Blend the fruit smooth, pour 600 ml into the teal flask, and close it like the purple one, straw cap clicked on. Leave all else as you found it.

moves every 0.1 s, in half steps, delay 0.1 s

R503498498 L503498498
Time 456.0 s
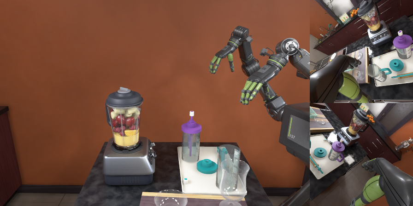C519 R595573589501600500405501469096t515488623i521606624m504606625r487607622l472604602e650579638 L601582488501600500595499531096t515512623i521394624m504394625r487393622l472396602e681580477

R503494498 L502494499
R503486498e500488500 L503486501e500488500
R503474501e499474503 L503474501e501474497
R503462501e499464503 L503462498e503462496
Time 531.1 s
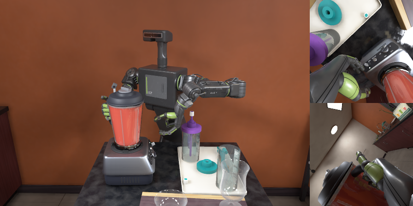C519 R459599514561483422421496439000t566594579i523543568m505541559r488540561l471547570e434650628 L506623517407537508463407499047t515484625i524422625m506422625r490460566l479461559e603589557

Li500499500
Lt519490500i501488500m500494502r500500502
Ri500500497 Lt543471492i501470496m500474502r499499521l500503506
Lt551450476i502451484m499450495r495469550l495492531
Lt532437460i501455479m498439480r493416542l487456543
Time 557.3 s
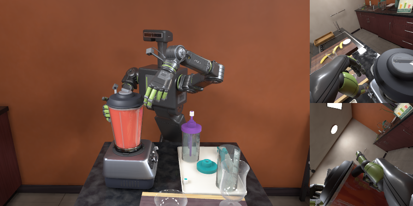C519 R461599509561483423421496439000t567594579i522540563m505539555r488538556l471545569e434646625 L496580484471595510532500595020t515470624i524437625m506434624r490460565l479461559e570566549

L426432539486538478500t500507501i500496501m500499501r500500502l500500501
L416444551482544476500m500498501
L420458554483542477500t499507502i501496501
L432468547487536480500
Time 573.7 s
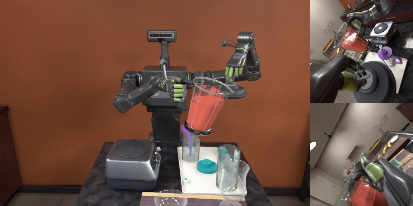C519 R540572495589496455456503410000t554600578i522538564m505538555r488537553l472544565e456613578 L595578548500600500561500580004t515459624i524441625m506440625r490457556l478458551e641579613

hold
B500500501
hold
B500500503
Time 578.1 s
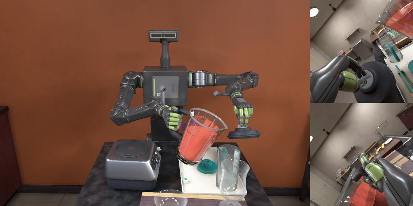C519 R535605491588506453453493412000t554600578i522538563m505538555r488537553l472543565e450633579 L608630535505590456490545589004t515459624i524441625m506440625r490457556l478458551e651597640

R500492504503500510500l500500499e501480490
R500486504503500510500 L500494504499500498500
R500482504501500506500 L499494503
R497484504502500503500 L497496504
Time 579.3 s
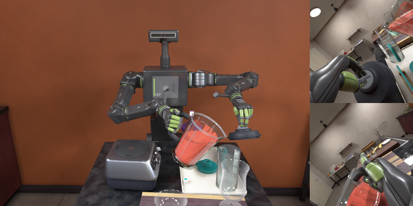C519 R536608490586518453454491412000t554600578i522538563m505538554r488537553l472543565e448628578 L608630534506589455489545588004t515460624i524441625m506440625r490457556l478458551e651597640

hold
hold
L498494505
hold
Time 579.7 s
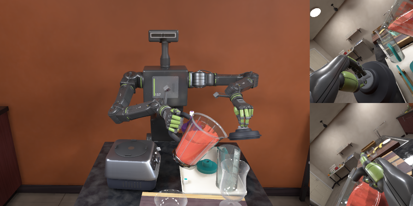C519 R537608490586518453454491412000t554600578i522538563m505538554r488537553l472543565e449628577 L609630534506589455489545588004t515460624i524441625m506440625r490457556l478458551e651598640

hold
hold
hold
hold
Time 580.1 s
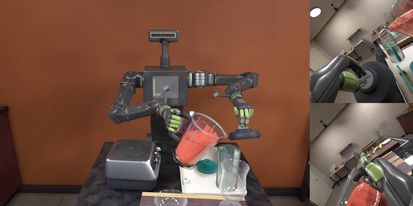C519 R537608490586518453454491412000t554600578i522538563m505538554r488537553l472543565e449628577 L609630534506589455489545588004t515459624i524441625m506440625r490457556l478458551e651598640

hold
hold
hold
hold
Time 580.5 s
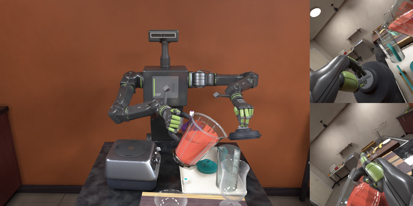C519 R537608490586518453454491412000t554600578i522538563m505538554r488537553l472543565e449628577 L609630534506589455489545588004t515460624i524441625m506440625r490457556l478458551e651598640

hold
hold
hold
hold
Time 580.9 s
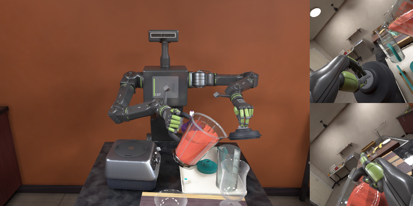C519 R537608490586518453454491412000t554600578i522538563m505538554r488537553l472543565e449628577 L609630534506589455489545588004t515460624i524441625m506440625r490457556l478458551e651598640

hold
hold
hold
hold
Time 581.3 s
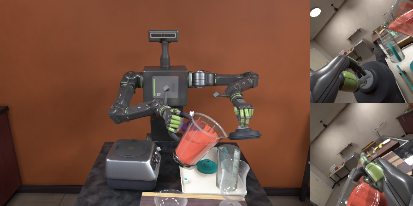C519 R537608490586518453454491412000t554600578i522538563m505538554r488537553l472543565e449628577 L609630534506589455489545588004t515460624i524441625m506440625r490457556l478458551e651598640

hold
hold
hold
hold
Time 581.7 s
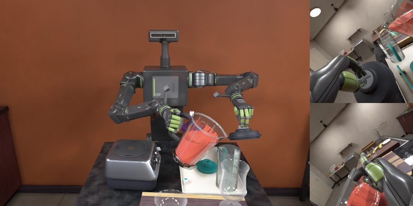C519 R537608490586518453454491412000t554600578i522538563m505538554r488537553l472543565e449628577 L609630534506589455489545588004t515460624i524441625m506440625r490457556l478458551e651598640

hold
hold
R500482504500506509500
R505478502502512520500
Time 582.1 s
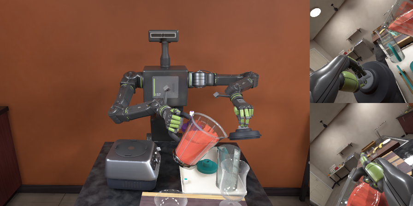C519 R537608490586518453454491412000t554600578i522538563m505538554r488537553l472543565e449628577 L609630534506589455489545588004t515460624i524441625m506440625r490457556l478458551e651598640

R507474501503508521500
R509476500504502519500r500501498 Lt503485494i498510496
R504478500503500514500
R499480503503502510500
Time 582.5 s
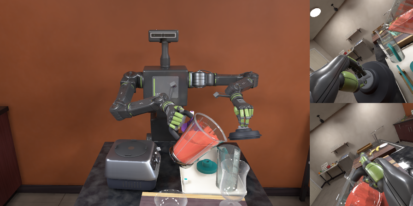C519 R539607489580532449451486414000t554600578i522538563m505538554r488537553l472543565e452622575 L609630534506589455489545588004t515460624i524441625m506440625r490457556l478458551e651598640

R497480504502502508500
R500484504504500507500
R502484503502500508500
R502482503502500508500
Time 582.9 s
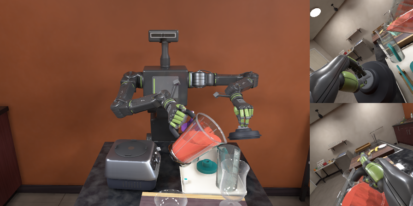C519 R540606488578538450452485414000t554600578i522538563m505538554r488537552l472543565e454618573 L609630534506589455489545588004t515460624i523442625m506440625r490457556l478458551e651598640

R500482504502500508500
R498480505502500508500
R498480505502500508500
R498478505503500510500e509474495
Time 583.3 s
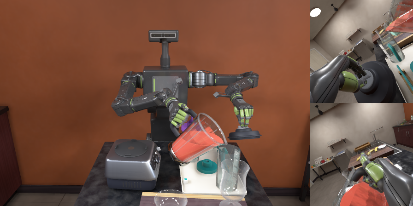C519 R541606488576543451452484413000t554600578i522538563m505538554r488537552l472543565e455615573 L609630534506589455489545588004t515460624i523442625m506440625r490457556l478458551e651598640

R500480504505500509500e511476496
R500480504502500508500e511478496
R500480504502500508500e510478497
R498480505503500510500e511476496
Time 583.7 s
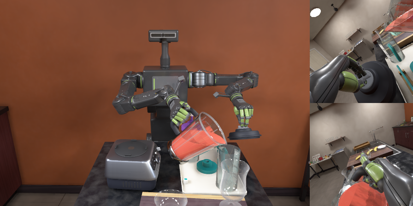C519 R542604488573548452454484413000t554600578i522538563m505538554r488537552l472543565e457612572 L609630534506589455489545588004t515460624i523442625m506440625r490457556l478458551e651598640

R498480505503500510500e511474496
R500482504503500510500e514476497
R500478504503500510500e517478497
R500476504503500510500e517476497
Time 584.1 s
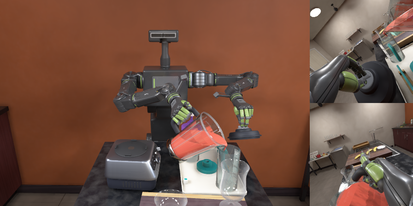C519 R542604487571553453454483413000t554600578i522538563m505538554r488537552l472543565e459609571 L609630534506589455489545588004t515460624i523442625m506440625r490457556l478458551e651598640

R498480505503500510500e514474497
R500480504503500510500e513476499
R498478505502500508500e517478497
R498480505502500508500e513480499
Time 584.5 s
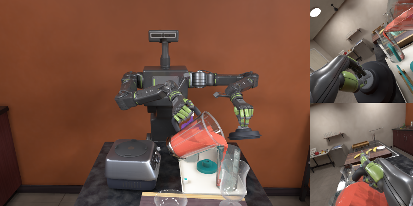C519 R543603487568557454455482412000t554600578i522538563m505538554r488537552l472543565e461606571 L609630534506589455489545588004t515460624i523442625m506440625r490457556l478458551e651598640

R497484506504502507500e512482500
R497484506e513484499
R497482506501500506500e510488501
R497482506502500508500e508484502
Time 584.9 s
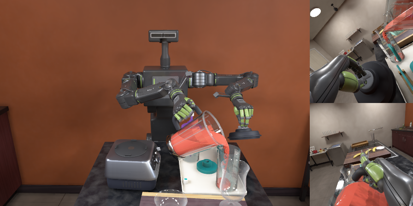C519 R544602486566559454455483412000t554600578i522538562m505538554r488537552l472543565e462604571 L609630534506589455489545588004t515460624i523442625m506440625r490457556l478458551e651598640

R497484506i501502496e512484500
R497486506503500505500e510488501
R498484505501500506500e508486502
R497484506501500506500e507482501
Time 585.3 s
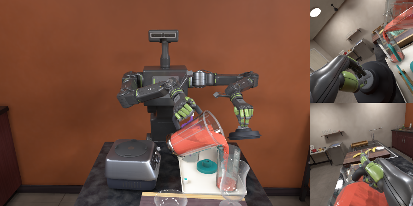C519 R544601486565561455456482412000t554600578i522538562m505538554r488537552l472543565e463603571 L609630534506589455489545588004t515460624i523442625m506440625r490457556l478458551e651597640

R497484506504500507500e510484501
Re511486499 Le500496496
R497484506502500508500e513486502
Re509484500
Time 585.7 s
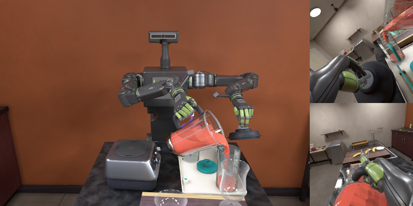C519 R545601486564563456456482412000t554600578i522538562m505538554r488537552l472543565e464602570 L609630535506589455489545589004t515460624i523442625m506440625r490457556l478458551e651598640

R497488506e510488501
R497486506503500505500i500502497e508486502
R497484506504500507500e513484502 Li499509497
R497484506e513484502
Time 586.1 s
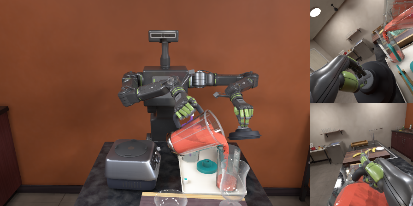C519 R545600486563564456457482412000t554600578i522538562m505538554r488537552l472543565e465601570 L609630534506589455489545588004t515460624i523442625m506440625r490457556l478458551e651598640

R498484508501500506500e510484501
R498484505501500506500e512486500
R497486506502500508500e512488500
R497484506e513484502
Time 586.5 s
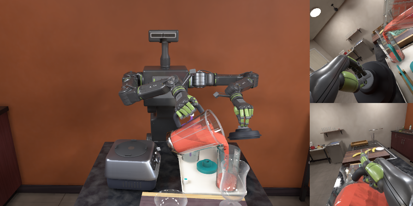C519 R546600486562565456457481412000t554600578i522538562m505538554r488537552l472543565e466600570 L609630535506589455489545588004t515460624i524441625m507440625r490457556l478458551e651598640

R497486506504500507500e511484499
R497486506e507478501 Le500496496
Re504480500
Re506490503
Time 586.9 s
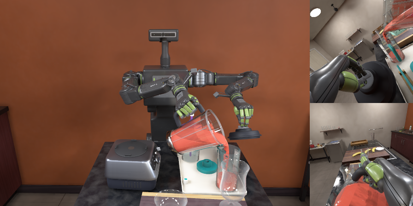C519 R546600486561567457458482411000t554600578i522538562m505538554r488537552l472543565e467598571 L609630534506589455489545588004t515460624i524441625m507440625r490457556l478458551e651597640

Re507490501
Re507490501
Re508488502
Re508488502
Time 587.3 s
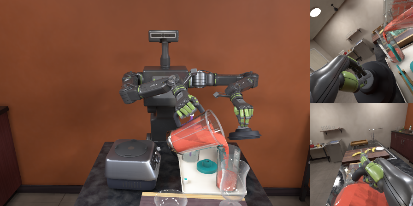C519 R546600486561567457458482411000t554600578i522538562m505538554r488537552l472543565e467598571 L609630535506589455489545588004t515460624i524441625m507440625r490457556l478458551e651598640

hold
hold
hold
hold
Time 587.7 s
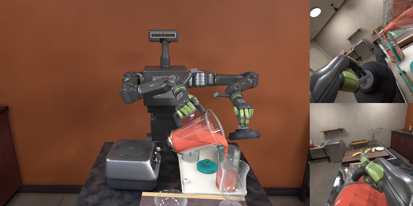C519 R546600486561567457458482411000t554600578i522538562m505538554r488537552l472543565e467598571 L609630534506589455489545588004t515460624i524441625m507440625r490457556l478458551e651597640

hold
hold
hold
R498486505502500508500e514482504
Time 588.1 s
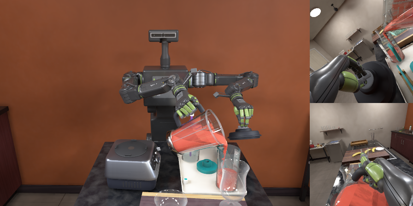C519 R546600486561567457458482411000t554600578i522538562m505538554r488537552l472543565e467597570 L609630535506589455489545588004t515460624i524441625m507440625r490457556l478458551e651597640

R500482504504500511500e517470502
R501480506504500511500e518466504 Le500498496
R501480506503500510500e516466505
R498490505505502509500e516478505 Le500508496
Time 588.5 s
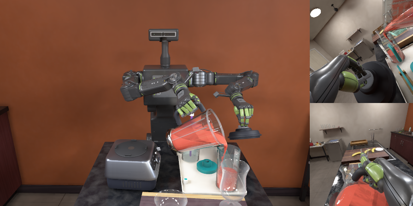C519 R547598485559569458458481411000t554600578i522538562m505538554r488537552l472543565e468593571 L609630534506589455489546588004t515460624i524441625m507440625r490457556l478458551e651597640

Rt502499500e512472505
R495490507504500507500r500501498e508480507
R494482506502500508500t505498501l500500498e508476507
Rt503499501e515480506
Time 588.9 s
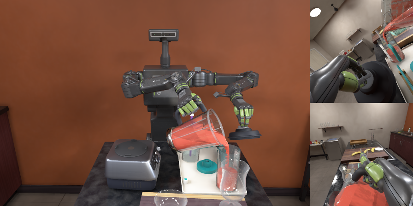C519 R547598485557571458458481411000t555599578i522538561m505538554r488537552l472543565e469590571 L609630534506589455489545588004t515460624i524441625m507440625r490457556l478458551e651597640

R496484505t504499501e515478506
R497488506t501500500e516486505
R495484507501500506500t502499500e514488504
Rt502499500e511492503
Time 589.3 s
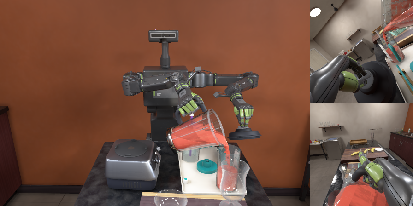C519 R548598485556572459459481411000t560598579i522538561m505538554r488537552l472542565e470588571 L609630535506589455489545588004t515460624i524441625m507440625r490457556l478458551e651598640

Rt504498501e513492502
hold
hold
hold
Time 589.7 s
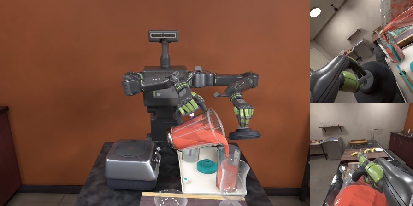C519 R547598485556572459459481411000t564596580i522538561m505538554r488537552l472542565e470588571 L609630535506589455489545588004t515460624i524441625m507440625r490457556l478458551e651598640

hold
hold
hold
hold
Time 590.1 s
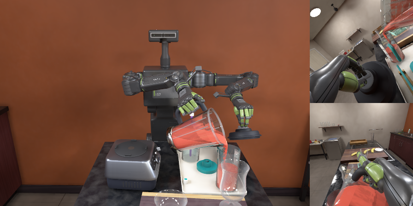C519 R548598485556572459459481411000t564596580i522538561m505538554r488537552l472542565e470588571 L609630535506589455489545588004t515460624i524441625m507440625r490457556l478458551e651598640

hold
R498488505504500507500
R500486504503500510500e524484507
R499484507503500510500e520482507
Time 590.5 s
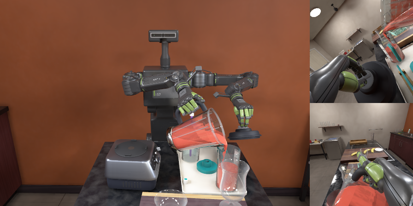C519 R548598485556572459459481411000t564596580i522538561m505538554r488537552l472542565e471587572 L609630535506589455489545588004t515460624i524441625m507440625r490457556l478458551e651598640

R495488507e513484507
Re510488506
Re508492502
Re509492504
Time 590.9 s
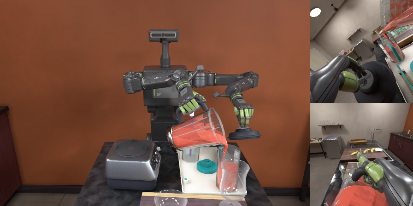C519 R548597485554574460460481411000t564596580i522538561m505538554r488537552l472542565e471585572 L609630535506589455489545588004t515460624i524441625m507440625r490457556l478458551e651598640

Re514494504
Re512494505
Re508494502
Re508494502
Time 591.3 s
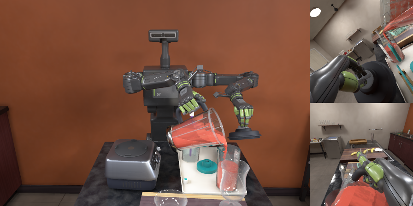C519 R548597485554574460459481411000t564596580i522538561m505538554r488537552l472542565e472585572 L609630535506589455489545588004t515460624i524441625m507440625r490457556l478458551e651598640

Re508494502
Re508494502
Re508494502
Re508494502
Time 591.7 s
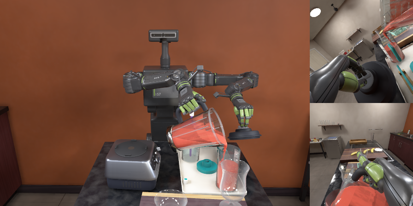C519 R548597485554574460459481411000t564596580i522538561m505538554r488537552l472542565e471585572 L609630535506589455489545588004t515460624i524441625m507440625r490457556l478458551e651598640

Re508494502
Re511494503
Re512490505 Le500500496
R497490506e513488507
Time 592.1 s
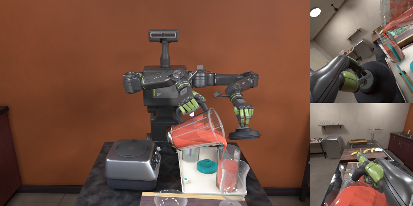C519 R548597485554574460459481411000t564596580i522538561m505538554r488537552l472542565e471585572 L609630535506589455489545588004t515460624i524441625m507440625r490457556l478458551e651597640

Re514484508
Re513482507
R487494510500502500500e494498501
R479502512498500492500e472516495
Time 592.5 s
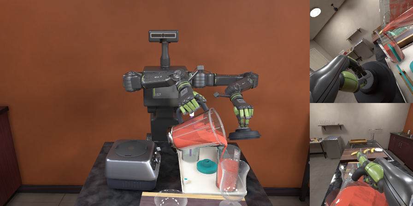C519 R548597485554574460459481411000t564596580i522538561m505538554r488537552l472542565e472583572 L609630535506589455489545588004t515460624i524441625m507440625r490457556l478458551e651598640

R473514513493500483500e455530493
R468520513491500475500e446542493
R469520518489500472500e442548495 Le501500497
R471518518489500472500e449550499 Le502498499
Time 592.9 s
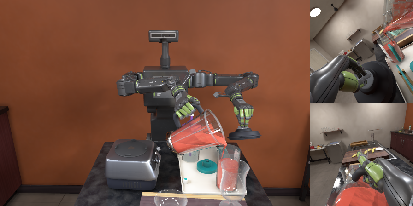C519 R544601486564563455456482412000t564596580i522538561m505538554r488537552l472542565e461590571 L608630534506589455489545588004t515460624i524441625m507440625r490457556l478458551e651598640

R475514516489498472500e456552504 Le500498496
R476510514489498472500e466556505
R482502512491500480500r500501498e478538505
Re492508502
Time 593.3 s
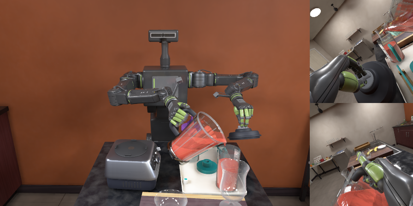C519 R539605488576542451453484413000t564596580i522538561m505538553r488537552l472542564e450603572 L609630535506589455489545588004t515460624i524441625m507440625r490457556l478458551e651598640

R497490506t498501500e500492500
Rt496502499e506496499
Rt495502499e504498500
Rt495502499e502492499
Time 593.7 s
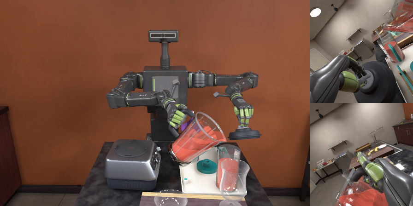C519 R539606489578538450452485414000t563596580i522538561m505538553r488537552l472542564e448605572 L609630535506589455489545588004t515460624i524441625m507440625r490457556l478458551e651598640

Rt496502499e502492499 Le500500496
Rt496502499e506496499
Re504496500
Re504498500
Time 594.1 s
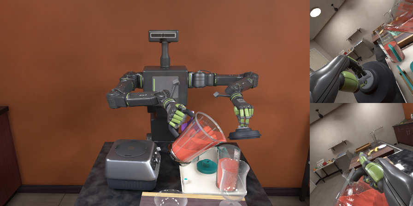C519 R539605489578538450452484414000t557599578i522538561m505538553r488537552l472542564e448605572 L609630534506589455489546588004t515460624i524441625m507440625r490457556l478458551e651598640

Re500490500
Rt499500500
hold
hold
